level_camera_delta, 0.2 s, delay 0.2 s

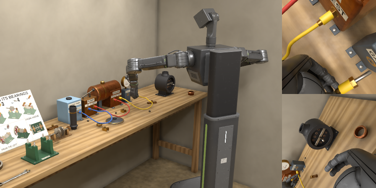R 487 607 2672, -88 3 -47, -35 64 68, 46, tips 13 10 105, 20 69 106, 6 69 105, -8 33 56, -18 33 50. L -35 770 2582, 37 57 74, 34 -82 46, 4, tips 13 -26 105, 21 -42 106, 6 -43 107, -8 -36 47, -18 -35 43. Base. Camera 838, 0 28 96, 100 -1 0

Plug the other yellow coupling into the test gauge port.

R500500500500500500501t500500500i500500500r500500500l500500500 L495506498498499496496t501488497i498504499m499507497r500501500l501501501 B500500500
